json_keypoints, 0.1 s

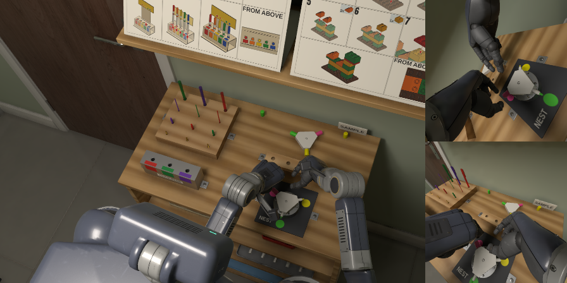R 501 -62 89, -27 54 -79, 96 23 -17, 14, tips 16 26 124, 15 68 126, 6 43 74, -10 40 66, -22 39 60. L 470 2 64, 13 16 -98, -89 45 -4, 11, tips 15 -29 124, 15 -65 125, 6 -43 74, -10 -40 66, -21 -39 59. Base. Camera -105 -265 1445, 41 30 -86, 38 -91 -14
{"right": {"points": [533.6, -127.5, 184.6, 484.8, -66.2, 92.1, 517.6, -58.2, 86.4], "thumb": [15.5, 26.3, 124.4], "index": [15.2, 67.7, 125.8], "middle": [6.1, 43.5, 74.3], "ring": [-9.9, 40.3, 66.3], "little": [-21.6, 39.0, 59.9]}, "left": {"points": [454.5, -16.9, 181.3, 456.2, 9.1, 63.1, 483.6, -4.7, 64.5], "thumb": [15.0, -28.7, 124.0], "index": [15.3, -65.5, 125.3], "middle": [6.2, -43.4, 73.9], "ring": [-9.8, -40.1, 65.7], "little": [-21.5, -39.0, 59.5]}, "base": [0.0, 0.0, 0.000]}

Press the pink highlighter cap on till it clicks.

{"right": {"points": [507.2, -125.4, 186.4, 462.2, -58.7, 95.6, 495.8, -55.4, 88.0], "thumb": [15.4, 25.8, 123.6], "index": [15.1, 68.1, 125.4], "middle": [5.7, 43.5, 73.8], "ring": [-10.0, 40.4, 66.7], "little": [-21.2, 39.7, 59.7]}, "left": {"points": [464.1, 5.9, 181.9, 456.3, 13.8, 61.4, 483.8, -0.1, 62.6], "thumb": [15.2, -28.9, 124.1], "index": [14.9, -64.8, 125.2], "middle": [6.1, -43.3, 73.9], "ring": [-9.9, -40.0, 65.7], "little": [-21.3, -39.0, 59.5]}, "base": [0.0, 0.1, 0.000]}
